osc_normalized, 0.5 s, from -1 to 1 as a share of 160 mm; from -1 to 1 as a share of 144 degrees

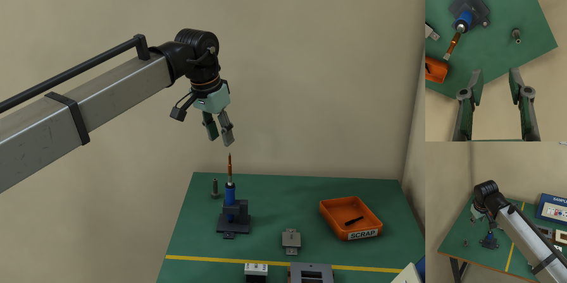R 752 -519 1002, 21 -17 -96, 60 80 -1, 36. Camera -247 -640 1459, 90 13 -42, 13 -99 -3

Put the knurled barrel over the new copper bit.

[0.266, 0.104, -0.541, 0.047, 0.065, 0.018, 0.25]
